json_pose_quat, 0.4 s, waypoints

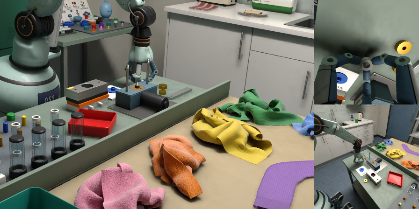R 458 -16 21, 1 0 -100, 98 -19 1, 27, tips 0 -23 132, 18 10 132, -18 11 132. Base. Camera 1171 -1480 570, -37 86 -36, 91 42 6
{"arm": {"position": [0.458, -0.016, 0.021], "rotation": [0.004, 0.771, 0.637, 0.001], "gripper": 0.027, "thumb": [0.000, -0.023, 0.132], "index": [0.018, 0.010, 0.132], "middle": [-0.018, 0.011, 0.132]}, "base": [0.000, 0.000, 0.000]}

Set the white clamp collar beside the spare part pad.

{"arm": {"position": [0.455, -0.010, 0.000], "rotation": [0.004, 0.768, 0.641, 0.001], "gripper": 0.013, "thumb": [0.000, -0.019, 0.130], "index": [0.013, 0.007, 0.129], "middle": [-0.013, 0.007, 0.129]}, "base": [0.000, 0.001, 0.000]}
